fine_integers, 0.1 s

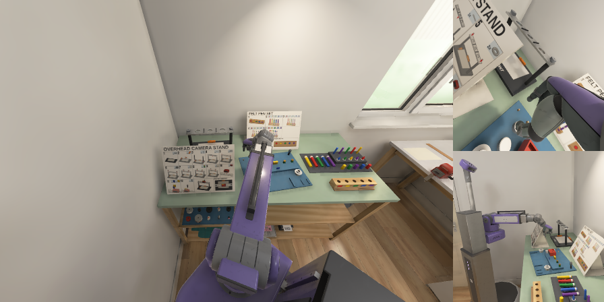R 373 -498 992, 1 0 -100, 94 -35 1, 25, tips 15 18 122, 15 80 123, 6 36 87, -8 32 78, -18 32 70. Base. Head -49 44. Camera 10 107 1667, 48 -54 -69, -75 -66 0
37261,-49775,99220,25700,17921,58,2529,1498,1776,12225,1547,7996,12325,593,3614,8662,-829,3164,7786,-1818,3219,7019,0,0,0,-8472,7594

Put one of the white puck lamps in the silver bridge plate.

32752,-47907,96072,24331,19888,48,2429,1498,1882,12178,1543,8116,12320,626,3647,8678,-830,3150,7745,-1772,3187,7030,-18,-16,0,-8469,7594
